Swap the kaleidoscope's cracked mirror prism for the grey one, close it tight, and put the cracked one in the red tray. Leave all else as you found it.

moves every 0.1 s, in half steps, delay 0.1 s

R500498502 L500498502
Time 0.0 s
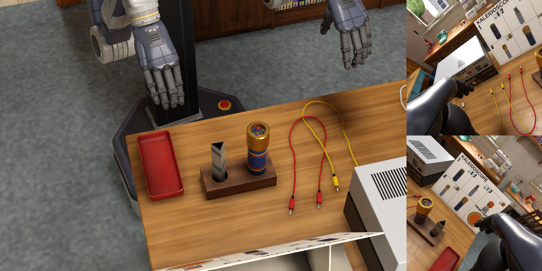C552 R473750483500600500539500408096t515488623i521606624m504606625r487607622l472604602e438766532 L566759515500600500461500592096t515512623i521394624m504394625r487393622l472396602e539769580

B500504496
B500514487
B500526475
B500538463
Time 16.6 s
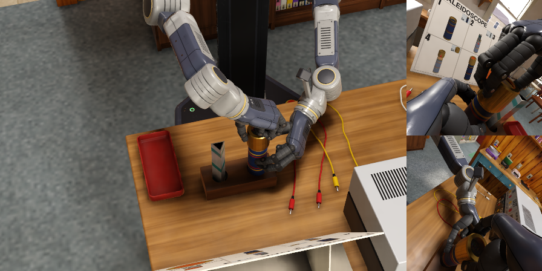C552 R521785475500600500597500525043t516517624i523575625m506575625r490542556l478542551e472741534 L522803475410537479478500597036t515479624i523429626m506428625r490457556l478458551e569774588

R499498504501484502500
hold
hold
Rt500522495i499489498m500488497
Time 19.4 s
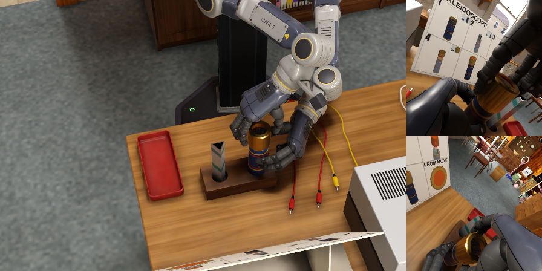C552 R522785475500600500405500469061t515509625i524585625m507585626r490540566l479539559e501744546 L522803475410537480478500598036t515479624i523429626m506428625r490457556l478458551e569774588

Rt500509500i500491500m500490500
Rt500512500i500488500m500487500
Rt500511500i500488500m500487500
R499498502498496501500t500502500i500496500m500498499
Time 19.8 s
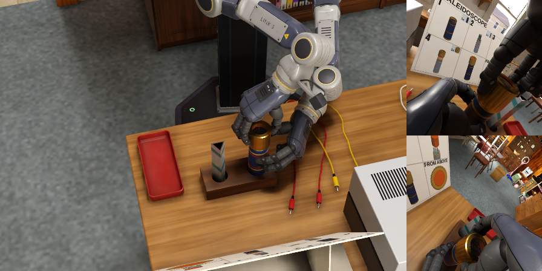C552 R522785475500600501405500469046t515516625i524576626m507576626r490540566l479539559e501744546 L522803475410537479478500598036t515479624i523429626m506428625r490457556l478458551e569774588

R499500502500486500500t501512498i499495499m499493497r500501499l500501499
R499500502500472500500t502527493i498489497m499488495r500500497l501501498
R499500502500442500500t503536489i498484496m499483494l501500497
R501498502500412500500r500500497l501500497
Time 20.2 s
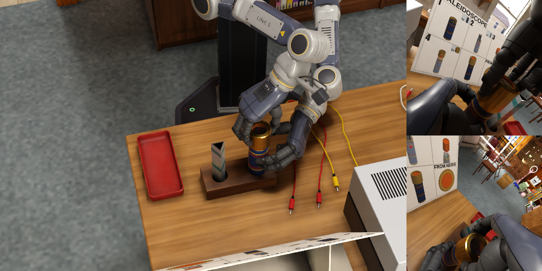C552 R522785475500600500412500453043t516517624i524575625m506575625r490540564l479539558e498747547 L522803475410537479478500598036t515479624i524429626m506428625r490457556l478458551e569774588

R499498502500398500500t502535489i498481496m500481494r500500497
R499498502499396498500r500500497l500500498
R499498502499396498500t501535489r500500497l500500498
R499498502500396500500
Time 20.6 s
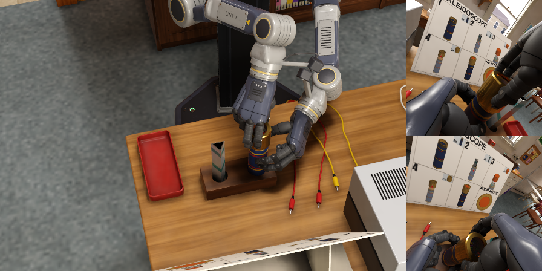C552 R521785475500600501470501405043t516518624i524575625m505575625r490540560l479539555e484761556 L522803475410537479478500598036t515479624i523429625m506428625r490457556l478458551e569774588

R501500502500394500500r500501497l500501498
R501500502500394500500
R499500502499396498500
R498500501499396498500r499501499l500501499
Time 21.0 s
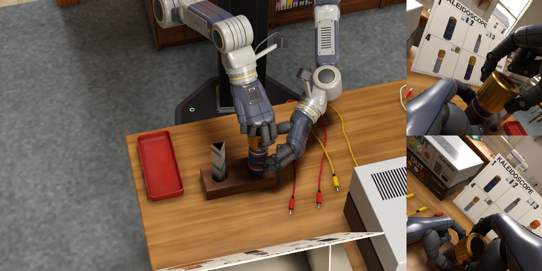C552 R521785475499600500548501412043t515518624i524575625m505575625r490541557l479540552e474765559 L522803475410537479478500598036t515479624i523429625m506428625r490457556l478458551e569774588

R500500500500396500500
R500500500502396499500
R499500502502394499500r500502499l500501499
R499500502501396498500
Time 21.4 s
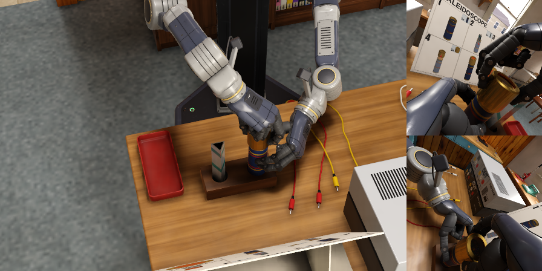C552 R521785475499600499596501474043t515518624i524575625m506575625r490541557l478541552e469758549 L522803475410537479478500597036t515479624i523429626m506428625r490457556l478458551e569774588

R501498502501412498500
R501498504502428499500
R501500504502434501500
R501498504500456500500
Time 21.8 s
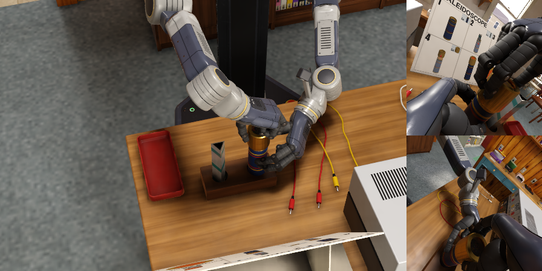C552 R521785475500600500593500537043t515518624i524575625m506575625r490543556l478542551e472741534 L522803475410537479478500597036t515479624i523429626m506428625r490457556l478458551e569774588

hold
hold
Rt501530492i498484496m500483495
R499500504500504500500t500513498i499493499m500493499
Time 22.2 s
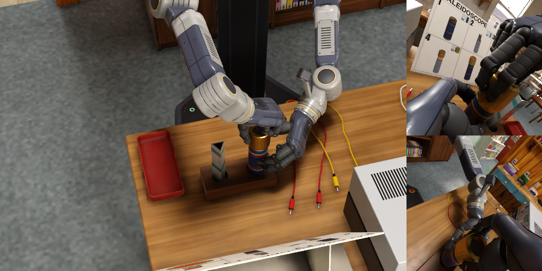C552 R521785475500600500587500549043t515518624i524575625m506575625r490543556l478542551e476733530 L522803475410537479478500597036t515479624i523429626m506428625r490457556l478458551e569774588

R501498504500512500500t500499500i500501500m500501500
R501500502500526500500t500498500i500502500m500502500
R499500502500550500500t501498500i500503500m500503500
R499500502500572500500t501497500i500504500m500503500
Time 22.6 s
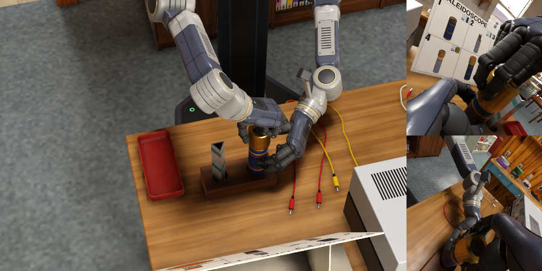C552 R522785475500600499594501534047t514515624i524577626m506577626r490543556l478542551e474738533 L522803475410537480478500598036t515479624i523429626m506428625r490457556l478458551e569774588

R499500502500586500500t501491500i500509500m500508500r500498504l500499503
R501498502500598500500t500494500i499506500m500506500r500499503
R503498503499602498500r500498507l501498506
R501498504499604498500l500499503
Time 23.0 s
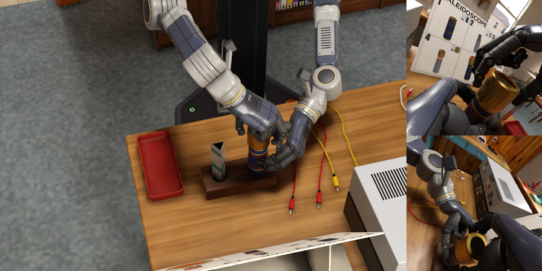C552 R521785475499600500594501466062t515508624i524585626m506584626r490542559l478541554e469755546 L522803475410537480478500598036t515479624i523429626m506428625r490457556l478458551e569774588

R502498501500604500500t500501500m501500500r500500504l500500503
R502498501501604502500r500500502l500500502
R502500501501604502500r500500502
R502500501499604502500
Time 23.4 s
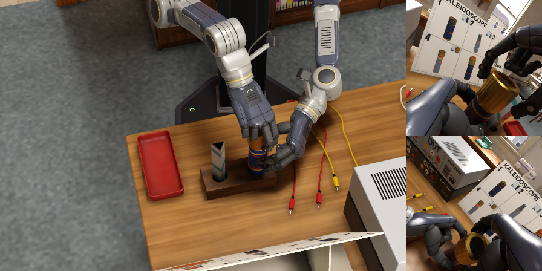C552 R521785475500600501541501409061t515509624i523585626m506584626r490541564l478540558e472764558 L522803475410537480478500598036t515479624i523429626m506428625r490457556l478458551e569774588

R502498501499604502500r500500502l501500501
R502498501501604502500
R502498501501606502500
R502498501501606502500l500499501
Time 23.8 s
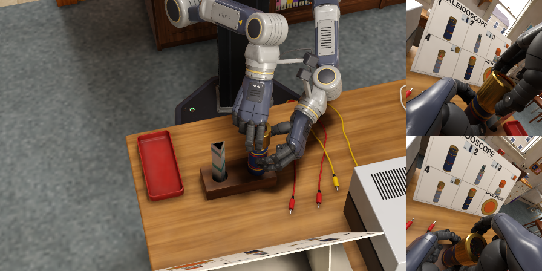C552 R521785475501600500463501407061t515509624i523585626m507584626r490541566l479540559e482762557 L522803475410537480478500598036t515479624i523429626m506428625r490457556l478458551e569774588

R502498501501602502500
R501496504501596502500
R501496504501580502500
R501498504501544502500
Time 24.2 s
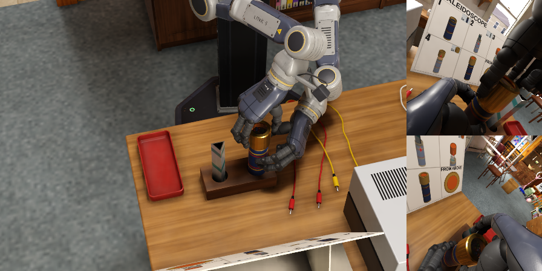C552 R522785474500600500409500458061t515509624i523585626m507584626r490541566l478539560e497749549 L522803475410537480478500598036t515479624i523429626m506428625r490457556l478458551e569774588

hold
hold
hold
hold
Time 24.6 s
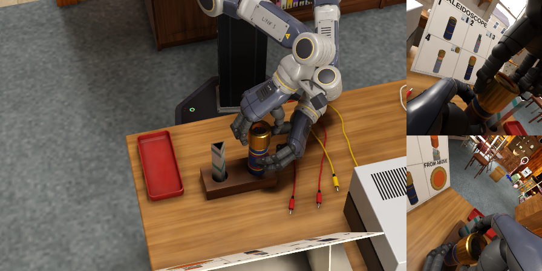C552 R522785475499600500405500469061t515509624i523585626m507584626r490541566l478539560e501743546 L522803475410537479478500598036t515479624i523429626m506428625r490457556l478458551e569774588

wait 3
R499498504t500506500i500495500m500494500
Rt500512500i500489500m500487500
R499498502500498500500t500512500i500488500m500487500
R499498502500496500500t500511500i500488500
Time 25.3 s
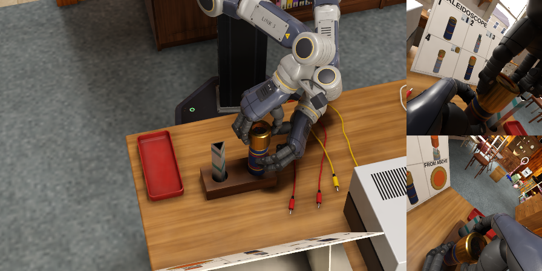C552 R522785475499600500405500469047t515516625i523578626m507577626r490541566l478539560e501744546 L522803475410537479478500598036t515479624i523429625m506428625r490457556l478458551e569774588

R501500502499488498500t500506499i500498499m500496498r500500499
R501500502499474498500t501520496i499492498m499491496r500500497l501501498
R501500502500440500500t502533490i498486496m499485494e454552521
R498500501500410500500t503535489i498483496m499483494r500500497l501500497
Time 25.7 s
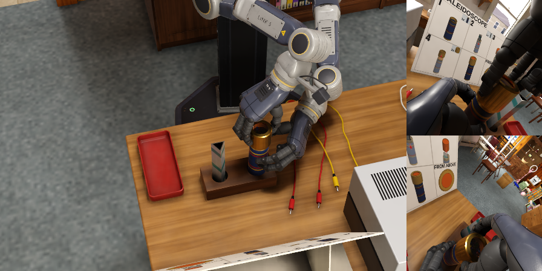C552 R522785475500600500412500453044t516517625i524576625m506576625r490541565l479539559e499747548 L522803475410537479478500597036t515479624i523429626m506428625r490457556l478458551e569774588

R499500502500398500500t502536489i498481496m500480494r500500497l500500498
R499498502500396500500r500500497l500500498
R499498502500396500500r500500497l500500498
R501500502500396500500r500500497l501501498
